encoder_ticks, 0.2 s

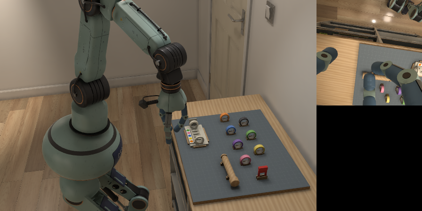R joints 39 1 106 6 66 -124, 311 -246 327, 0 0 -100, 13 99 0, 38, tips 0 -58 147, 11 6 148, -10 6 148. Torso joints 239. Base. Camera 416 -1188 1041, -13 83 -55, 99 12 -6
2495,2059,3253,2119,2797,635,38,0,-58,147,11,6,148,-10,6,148,239,0,0,2048

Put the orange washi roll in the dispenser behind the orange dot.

2413,2053,3296,2115,2753,788,34,0,-58,147,7,4,146,-7,4,146,239,0,0,2048
